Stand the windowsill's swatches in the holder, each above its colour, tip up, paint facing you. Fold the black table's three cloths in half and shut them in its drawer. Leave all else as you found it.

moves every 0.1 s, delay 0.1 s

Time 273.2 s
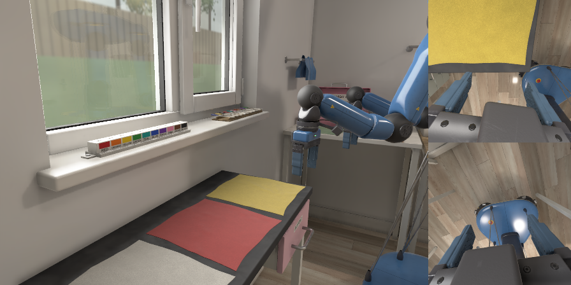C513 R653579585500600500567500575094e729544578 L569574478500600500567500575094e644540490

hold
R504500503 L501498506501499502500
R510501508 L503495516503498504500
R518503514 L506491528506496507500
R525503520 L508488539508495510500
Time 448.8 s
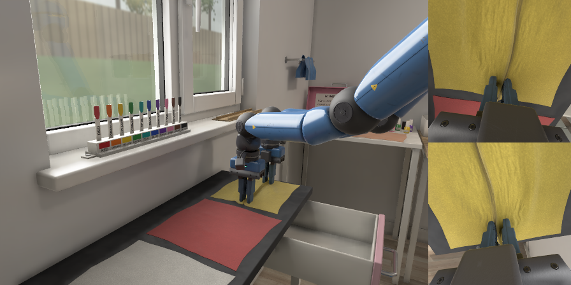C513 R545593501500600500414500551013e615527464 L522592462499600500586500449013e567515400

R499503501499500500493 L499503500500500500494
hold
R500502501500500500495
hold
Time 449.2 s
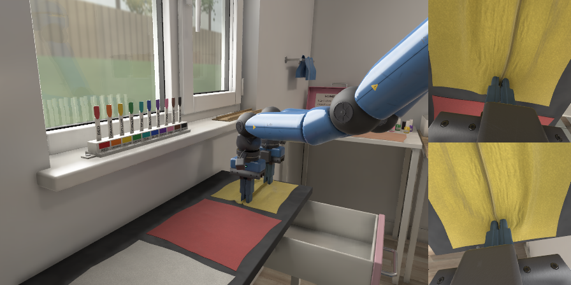C513 R545593501500600500414500550004e615527465 L522592462500600500586500449005e567515400

R499503501
L498502500
hold
R500503501 L498502500500500500495
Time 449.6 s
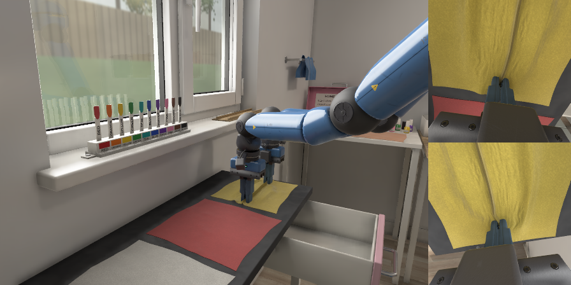C513 R545593501500600500414500550003e615527465 L522592462500600500586500449005e568516400

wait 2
L498503500
R500502501
L498502500
hold
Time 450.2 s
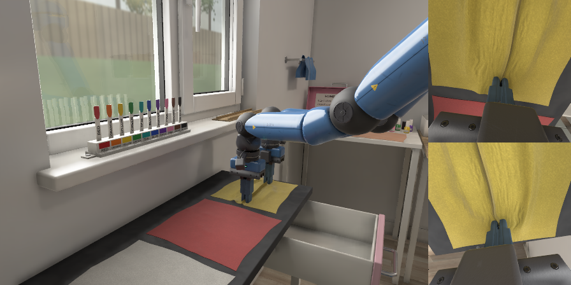C513 R545593501500600500414500550003e615527465 L522592462500600500586500449002e567515400

R500503501
hold
hold
R500502501 L498503500
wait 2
R500497501 L498498500
R500493501500501499500 L498493500
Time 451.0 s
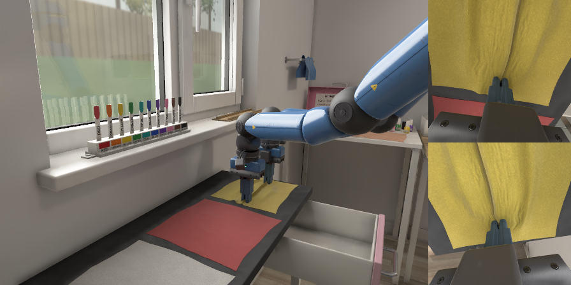C513 R545592501500600500414500550003e615527465 L522592462500600500586500449002e568516399

R500490501 L499490500
R501488500 L499488500
R501486499501500501500 L500487499501500501500
R501485499 L500485499501500502500
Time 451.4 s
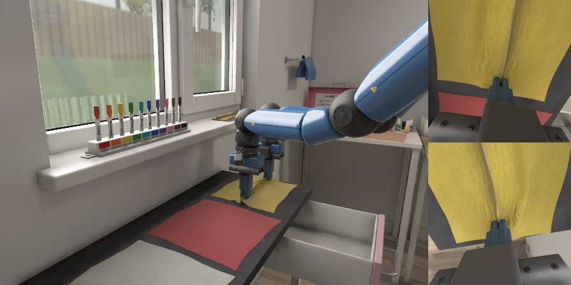C513 R545588502500600500414500551003e616528464 L521588463499600500586501449002e568517398

R500483500502499502500 L501483499501500502500
R499481501502499503500 L500480500501500502500
R500479500502500503500 L500479500501500503500
R500478500502500502500 L500478500502500503500
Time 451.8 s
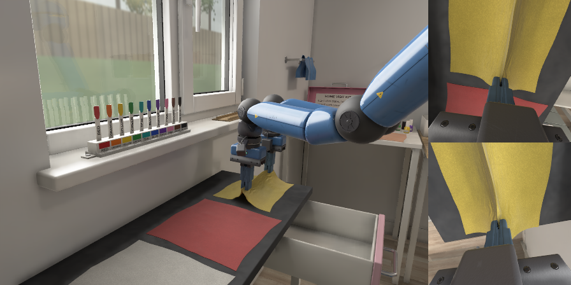C513 R545580502496600502414496551003e618529463 L521580462496600502586505449002e571520396

R500478500501500502500 L501478499502500502500
R500478500501500503500 L501478499501500502500
R500479501502500503500 L500479500501499503500
R500480501502499502500 L500480500501499503500
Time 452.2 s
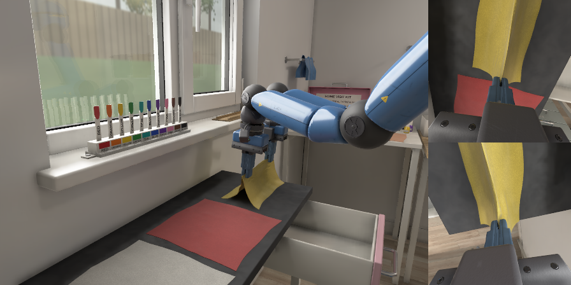C513 R545570502492600505414491550003e618529463 L521570462492600505586510450002e572522395

R500482500501499502500 L500482500501500502500
R500485500501500502500 L501485500501500502500
R500488500 L500489500
R500491500501500501500 L500492499500500501500
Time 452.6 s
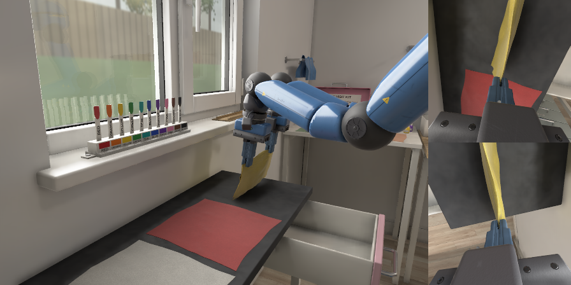C513 R545563502489599506414488550003e618529463 L521563462488599507586514451002e573522394

hold
hold
L500500500
hold
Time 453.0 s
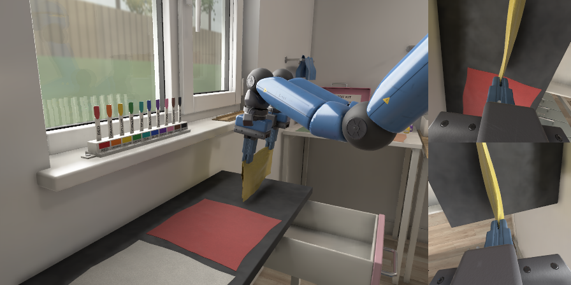C513 R544561502489599507414487550003e618529463 L521561462488599507586514451002e573522394

hold
hold
hold
hold
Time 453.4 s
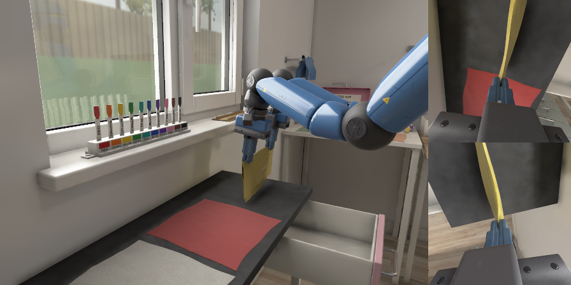C513 R544561502489599507414487550003e618529463 L521561462488599507586514451002e573522395

hold
hold
hold
hold
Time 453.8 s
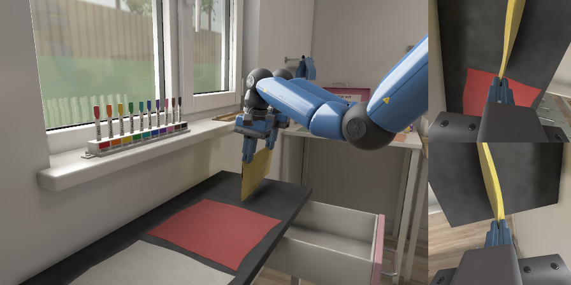C513 R544561502489599507414487550003e618529463 L521561462488599507586514451002e573522395

hold
hold
hold
hold
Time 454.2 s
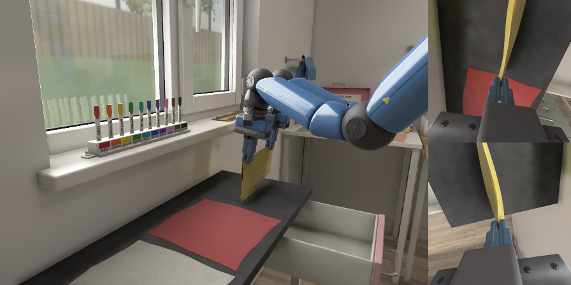C513 R544561502489599507414487550003e618529463 L521561462488599507586514451002e573522395

hold
hold
hold
hold
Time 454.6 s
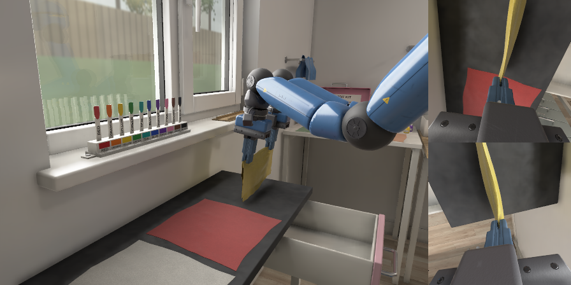C513 R544561502489599507414487550003e618529463 L521561462488599507586514451002e573522395

hold
hold
R503499497 L504499496501500501500
R507499493501500501500 L507499493
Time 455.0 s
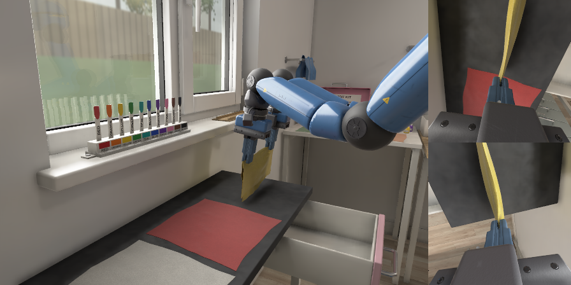C513 R545561501489599507414487550003e619530463 L522561462487599507586515451002e574523394

R509499490501500502500 L509499491
R511499488 L511499489500500501500
R512499487501500501500 L512500488501500502500
R513500486501500502500 L513500486501500502500
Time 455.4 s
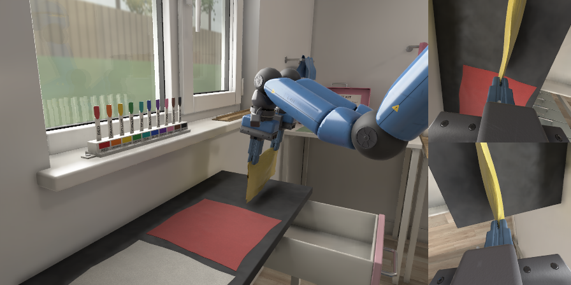C513 R549561497486599508415484550003e624533459 L526561457485599509585517451002e578527389

R514500484501500502500 L515499484501500502500
R516499482502499502500 L517499483501500502500
R518499480502499503500 L519499482501500502500
R519500478501500503500 L521499481501500503500
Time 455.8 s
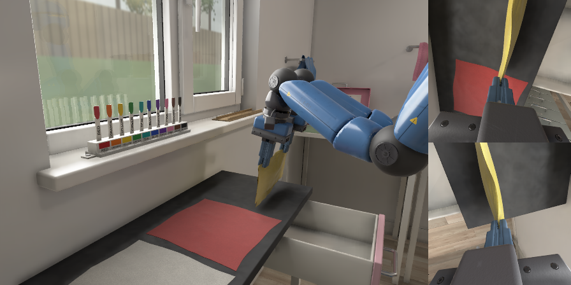C513 R556561489482598511415479548003e633537453 L534561450482598510585520451002e584533381

R519500478501500502500 L521499480502500503500
R519499479501500502500 L520500480502500502500
R518500480501500503500 L518500481501500502500
R517501482501500503500 L517501482501500502500
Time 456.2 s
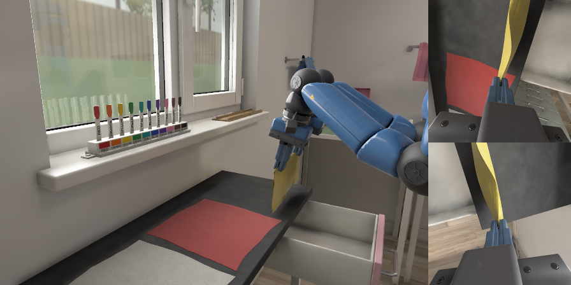C513 R565561479478597512416475548003e644540447 L543560441478597513584525452002e592538371

R514503484501500502500 L516503485501500502500
R512506485501500501500 L514506487
R511509487 L511509489
R510511489 L510511490
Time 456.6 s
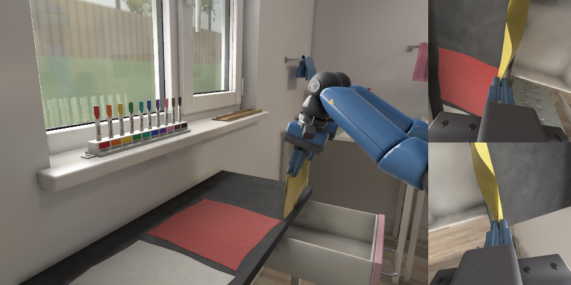C513 R571563473476596514417473548003e653541443 L549563435477596514583527452002e597540363

R508512490 L509512491
R506513492 L507513493
R506512493499500499500 L506512494
R505510494 L505510494500500499500
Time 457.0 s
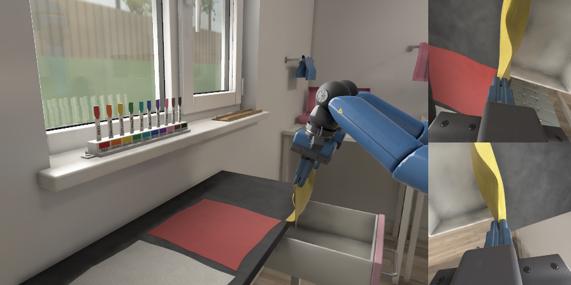C513 R574569469477596513416474548003e659542442 L552569431477596513583527452002e600541357

R504508495 L504507496
R502506496 L503506497
R501503498
hold
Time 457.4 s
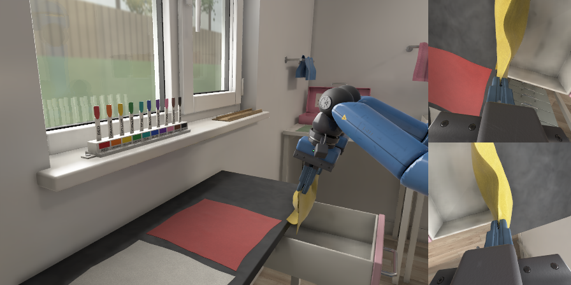C513 R575571467477597513416474548003e661542441 L554571430478596514584526452002e602541355

L500500500
hold
hold
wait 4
R502495499 L502495499500500501500
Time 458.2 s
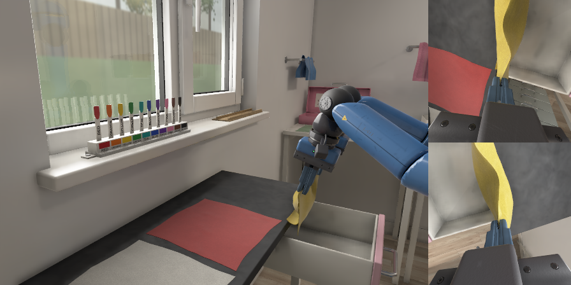C513 R575571467477597513416474548003e661542441 L554571430478596514584526452002e602541355

R504490498501500501500 L504490498
R505487497 L505487497500500501500
R505487497501500501500 L505487497
R505487498 L505487497501500501500
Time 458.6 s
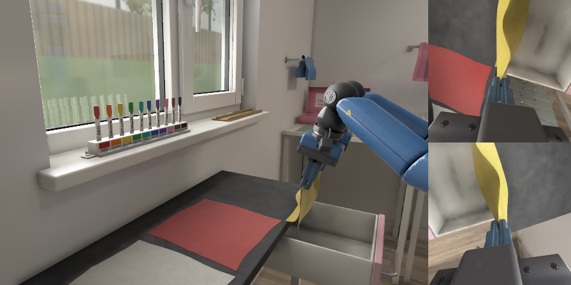C513 R577566466476596514417472548003e662542441 L556566429476596514583527452002e602541355

R505488498501500501500 L504488497
R504490498 L503490497500500501500
R503492498500499501500 L502492498
L502495499
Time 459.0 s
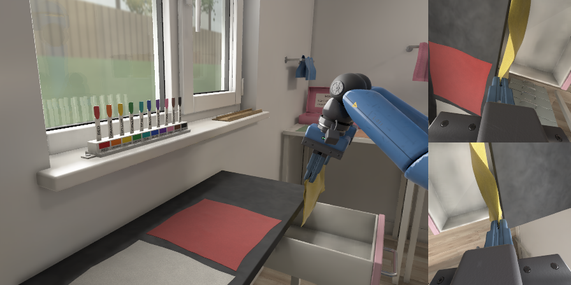C513 R579562465475596515417471547003e663542441 L557562428475596514583529452002e602541355

L501498500
R500500500
R500499500
hold
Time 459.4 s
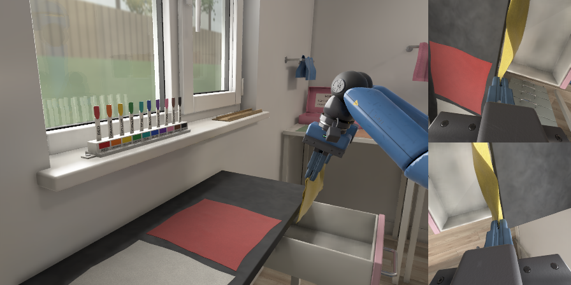C513 R579561465475596514417471547003e663542441 L557561428475596514583529452002e602541355

hold
hold
hold
hold
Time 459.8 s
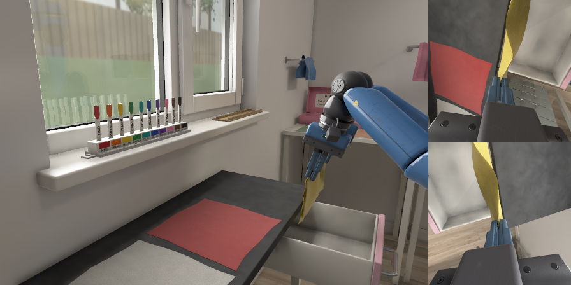C513 R579561465475596514417471547003e663542441 L557561428475596514583529452002e602541355

hold
hold
hold
hold
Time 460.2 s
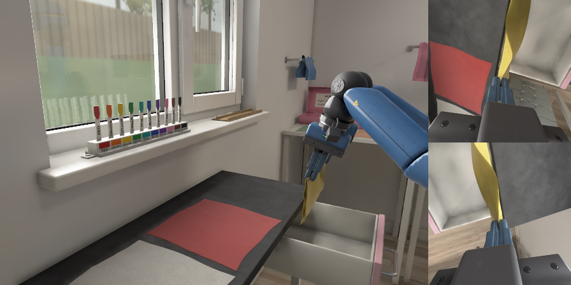C513 R579561465475596514417471547003e663542441 L557561428475596514583529452002e602541355

hold
hold
hold
hold
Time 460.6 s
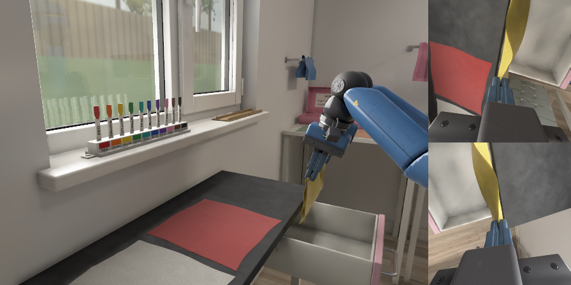C513 R579561465475596514417471547003e663542441 L557561428475596514583529452002e602541355

hold
hold
R499501500500499500500 L502501499500498501500
R499503500500497500500 L504503498500496501500
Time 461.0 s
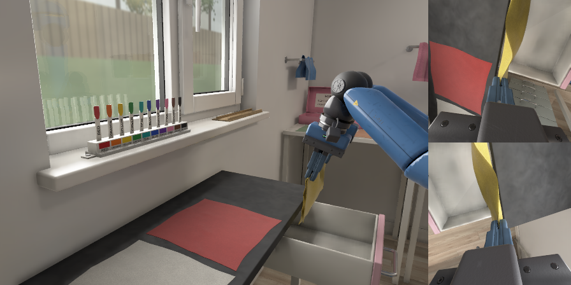C513 R579562465475596514416471547003e663542441 L557562428474596514583529453002e602541355

R499504501501495501500 L505504497500495501500
R499505501501495501500 L506505496500495500500
R499505500500495501500 L507505496501494500500
R498505500500494500500 L507505497501494501500
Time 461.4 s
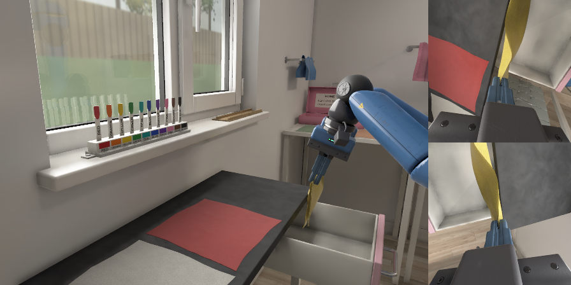C513 R578564466473595513413470540003e664541440 L560564426473595512587530460002e604542352

R498505500500494500500 L506505497500494501500
R498505500500494501500 L506505496500494500500
R499505501500494501500 L507505496500494500500
R499505501500494501500 L506505497500494500500
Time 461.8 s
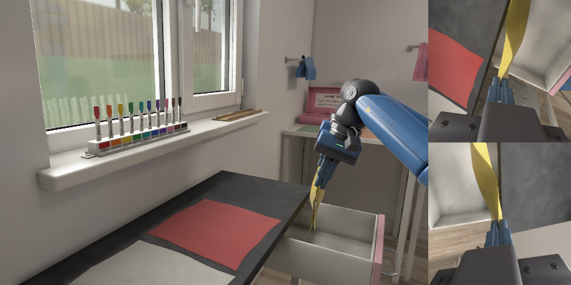C513 R577566466471595510410470532003e665541440 L563566425471595510590531468002e605542350

R499505500501494500500 L506506497500494500500
R498505500501494500500 L505506497501494501500
R498506500500495500500 L504507497501494501500
R499508500500496500500 L504509497500495500500
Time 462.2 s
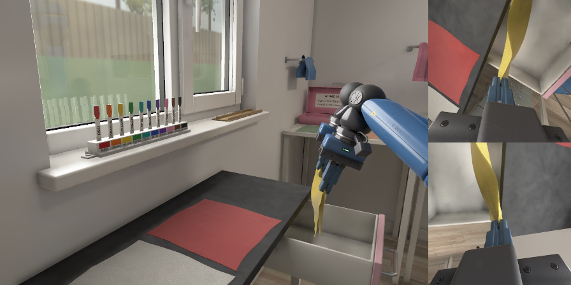C513 R577569466471595508408470524003e666541440 L565569423469595508592532477002e605542347

R500512500500497500500 L504512498
R500515501 L503514498500499499500
R500517501500500499500 L502516499
R500517500 L501517499500500499500
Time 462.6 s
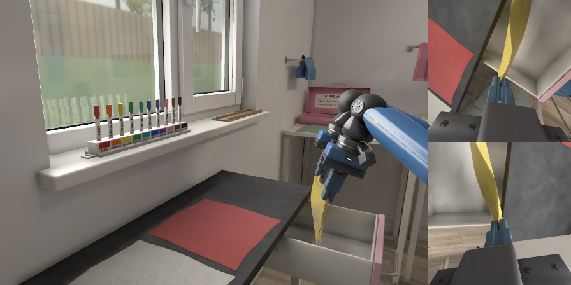C513 R577575466471595507407470522003e667541439 L566575423470595507593531479002e606542345

R500516500500500499500 L500517500500500498500
R500516500 L500516500
R500517500 L499516500
R500516500500500499500 L498515501500500499500
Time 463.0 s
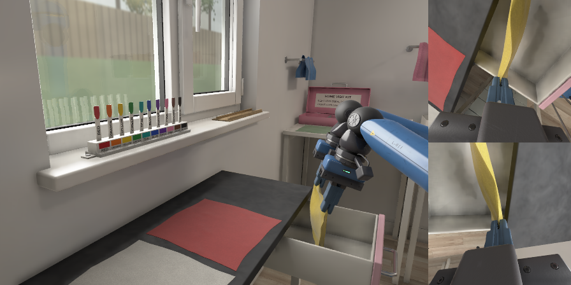C513 R576583466472596507407471522003e668541439 L566583423472596506593529479002e607542344

R500512501499501499500 L497512501499502499500
R499509501499502499500 L496509502499503499500
R500506501500504499500 L495507502500503499500
R500505501500504499500 L494506502500504499500
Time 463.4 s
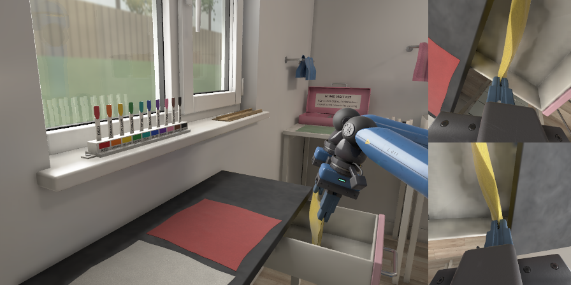C513 R576588467474596507407473525003e667541439 L565587423474596506593527475002e606542345

R500504500500504499500 L494504503500505499500
R500504501500505499500 L494504504500505499500
R500505501499505499500 L493504504500505499500
R500505501499505499500 L493504503499505499500
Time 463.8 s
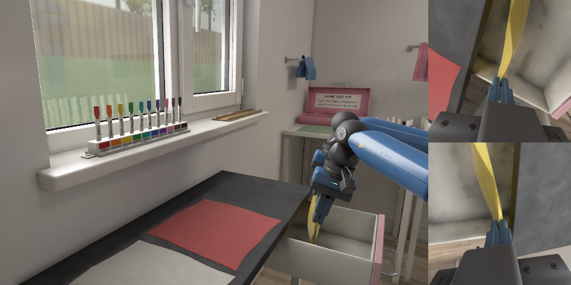C513 R576590467476597508409475532003e667541439 L562590425476597508591526468002e606542347

R500504501500505499500 L493504503499504499500
R500504501500504499500 L493504503500504499500
R500504501500504499500 L493504503500505499500
R500504501499505499500 L493504503500505499500
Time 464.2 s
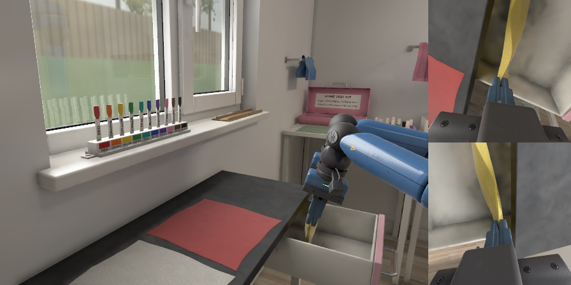C513 R576592467478597510411476538003e666541440 L558592426478597509589524462002e605542349

R500504500499505499500 L493504504500505499500
R500504501500505499500 L493504504499505499500
R500504501500505499500 L493504503499504500500
R500503501499504499500 L494503503500504500500
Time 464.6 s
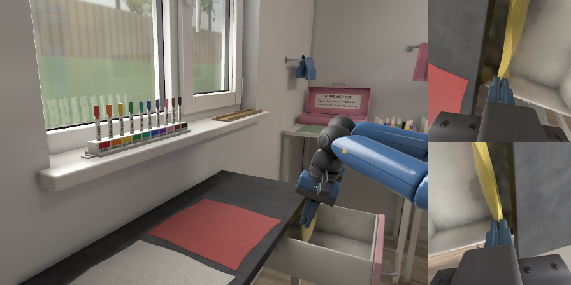C513 R576594468481598510414478546003e665541440 L555594428480597510587522455002e604542351

R500502500500503499500 L495503502500504499500
R500502500500503499500 L496502501
L498501501500501500500
hold
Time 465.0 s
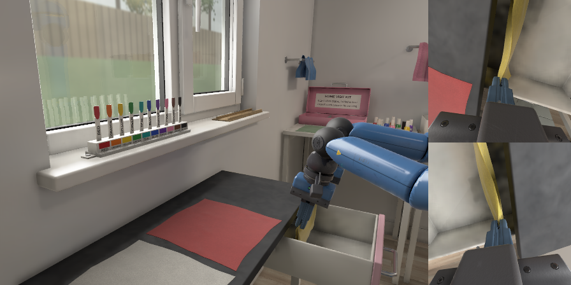C513 R576595468482598511415479549003e664541440 L553595429481598511585522452002e603542352

hold
hold
R501505500 L501505499
R502511499 L502511499499501499500
R504513498 L504513498
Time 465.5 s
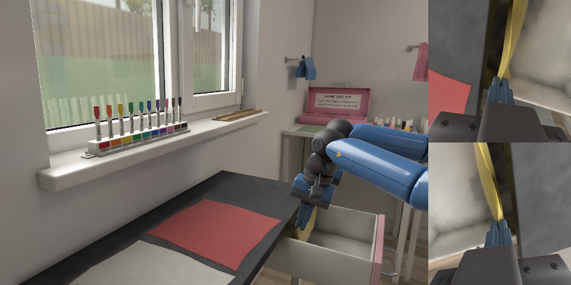C513 R577597468482598511415479549003e664541440 L554597428482598510585521451002e603542352

R506512497 L506511497
R509511495 L509511495
R511510494499500500500 L511510494500500499500
R512510494499500499500 L512509493
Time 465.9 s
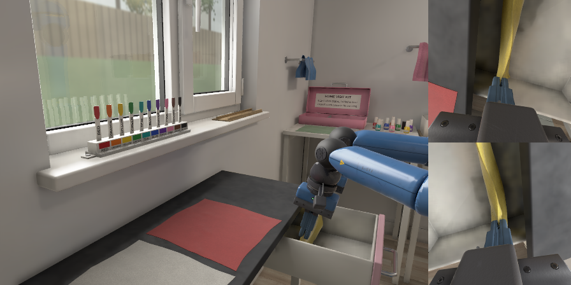C513 R580602466482598510415480549003e668541439 L558602427483598510585520451002e604542350

R512509494 L512509494500500499500
R512510493 L512510494
R511511494 L512511494499500499500
R510511494499500499500 L511511494
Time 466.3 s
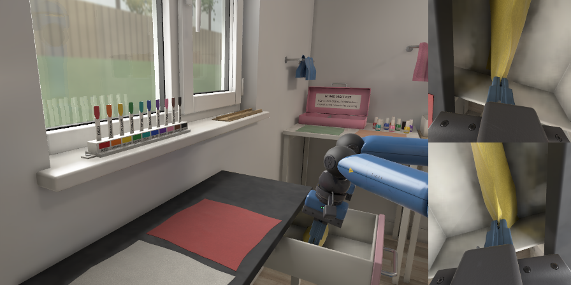C513 R585607463483598510415480549003e672541438 L563607424484598509585519451002e606542346

R510512494 L510512494
R510512495 L510512494
R510512495 L509512495
R510512494 L509513494500500499500
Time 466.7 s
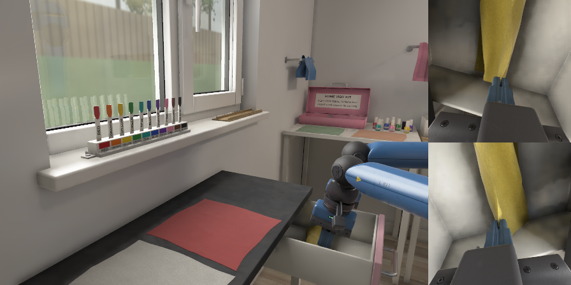C513 R590612461484598509415482549003e676540438 L567612421484598509585519451002e607541343

R509512494 L510513494
R510512495500500499500 L510512494
R510512495 L509512495
R509512494 L509511495
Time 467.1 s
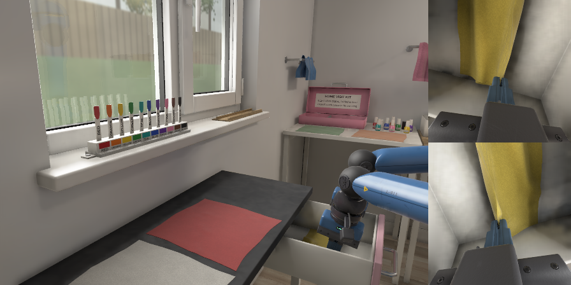C513 R594618458485598509415482549003e679539438 L571618419484598509585518451002e608541341

R508511495 L509510495
R507508496499500500500 L507509496499501499500
R505506497 L505506497
L503503499
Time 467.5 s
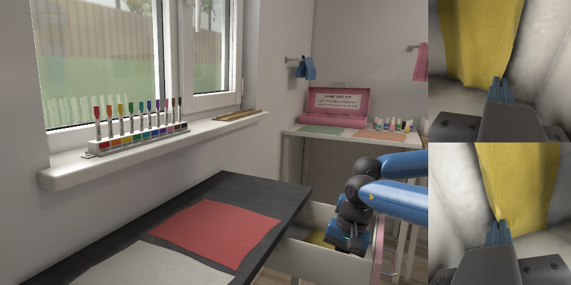C513 R597622456485598508415482549003e681539438 L574622417485599508585517450002e608541340

R501501500
hold
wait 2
R500500500500500500532 L500499500500499500533
hold
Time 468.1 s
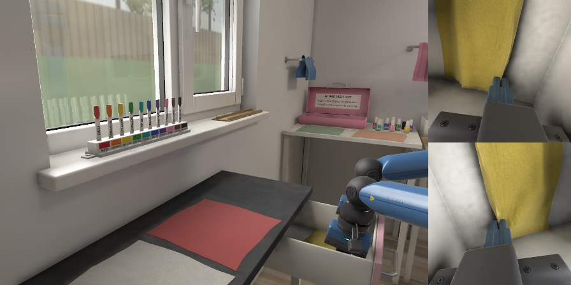C513 R597622456485598508415483549003e681539438 L575622417485599508585517450002e608541340

L500500500
hold
hold
hold
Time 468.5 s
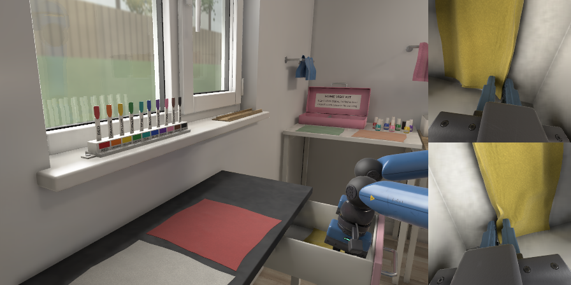C513 R597622456485598508415483549027e681539438 L575622417485599508586517451032e608541340

hold
hold
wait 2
R501494499 L500494500
R501489499 L501489499
